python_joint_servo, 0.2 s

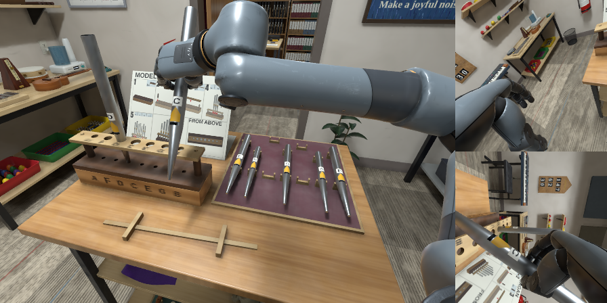R joints 90 86 -67 124 60 -45 -1, 632 -159 331, 78 -25 -57, 41 90 16, 24, tips 16 26 123, 25 67 125, 6 67 125, -14 42 56. L joints 9 85 34 120 78 -103 42, 458 442 288, 1 0 -100, -95 -31 -1, 68, tips 17 -4 124, 27 -89 125, 6 -89 125, -13 -40 66. Torso joints 498. Base. Head -25 33. Camera 131 -38 474, 76 -36 -54, -43 -90 0
right.servo_j([1.579, 1.509, -1.164, 2.157, 1.052, -0.785, -0.020])
right.gripper.move(0.024)
right.move_thumb(0.016, 0.026, 0.123)
right.move_index(0.025, 0.067, 0.125)
right.move_middle(0.006, 0.067, 0.125)
right.move_ring(-0.014, 0.042, 0.056)
left.servo_j([0.150, 1.481, 0.590, 2.095, 1.362, -1.798, 0.737])
left.gripper.move(0.068)
left.move_thumb(0.017, -0.004, 0.124)
left.move_index(0.027, -0.089, 0.125)
left.move_middle(0.006, -0.089, 0.125)
left.move_ring(-0.013, -0.040, 0.066)
torso.move(0.498)
base.move(0.000, 0.000, 0.000)
head.move(-0.441, 0.572)

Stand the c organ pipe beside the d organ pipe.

right.servo_j([1.640, 1.375, -1.207, 2.155, 0.804, -0.881, 0.064])
right.gripper.move(0.010)
right.move_thumb(0.019, 0.054, 0.113)
right.move_index(0.024, 0.052, 0.121)
right.move_middle(0.006, 0.054, 0.119)
right.move_ring(-0.013, 0.042, 0.057)
left.servo_j([0.146, 1.476, 0.593, 2.098, 1.359, -1.798, 0.736])
left.move_index(0.028, -0.090, 0.125)
left.move_middle(0.006, -0.090, 0.125)
torso.move(0.499)
head.move(-0.438, 0.574)
